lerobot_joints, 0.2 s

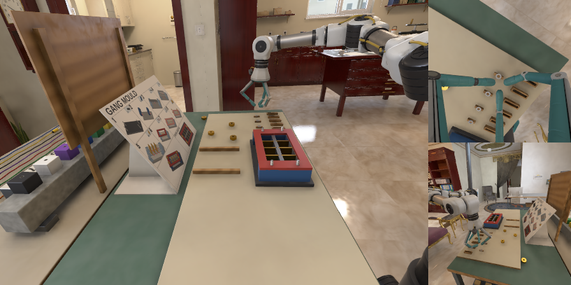R joints 65 112 -69 79 -77 82 -20, 295 -737 48, 4 -1 -100, -98 21 -4, 20, tips 0 -17 168, 14 8 167, -14 8 167. Torso joints 255. Base. Camera 605 230 417, -8 -88 -47, -99 12 -6
{"j1.pos": 65.5, "j2.pos": 112.1, "j3.pos": -68.7, "j4.pos": 78.8, "j5.pos": -76.7, "j6.pos": 81.6, "j7.pos": -19.7, "grip.pos": 11, "thumb_x.pos": 0.0, "thumb_y.pos": -16.6, "thumb_z.pos": 167.7, "index_x.pos": 14.3, "index_y.pos": 8.0, "index_z.pos": 167.4, "middle_x.pos": -14.1, "middle_y.pos": 7.9, "middle_z.pos": 167.1, "t1.pos": 255.0, "forward.pos": 0.0, "left.pos": 0.0, "turn_left.pos": 0.0}

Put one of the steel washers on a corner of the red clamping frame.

{"j1.pos": 66.7, "j2.pos": 111.8, "j3.pos": -69.9, "j4.pos": 79.0, "j5.pos": -77.3, "j6.pos": 81.4, "j7.pos": -19.5, "grip.pos": 12, "thumb_x.pos": 0.0, "thumb_y.pos": -15.9, "thumb_z.pos": 167.8, "index_x.pos": 14.6, "index_y.pos": 8.1, "index_z.pos": 167.6, "middle_x.pos": -14.7, "middle_y.pos": 8.0, "middle_z.pos": 167.6, "t1.pos": 255.5, "forward.pos": 0.0, "left.pos": 0.0, "turn_left.pos": 0.0}
